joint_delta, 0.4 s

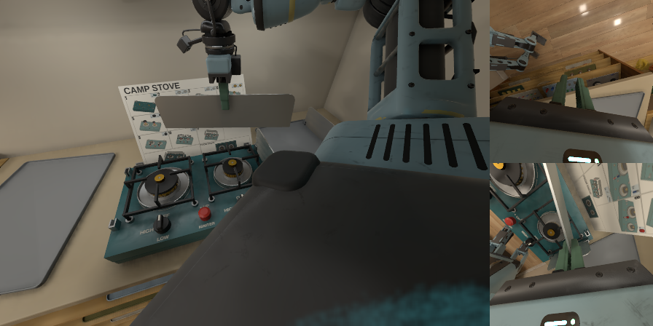R joints 1 129 28 103 -54 84 -8, 440 -377 262, -2 1 -100, 59 -81 -2, 3. L joints 126 71 -79 124 -72 107 -11, 370 328 222, 0 0 -100, 92 38 0, 18. Torso joints 440. Base. Head -54 46. Camera 143 -65 472, 41 -56 -72, -80 -59 0

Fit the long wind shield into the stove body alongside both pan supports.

R318594656373497495398497 L502500502500502501502500 T499 B500500500
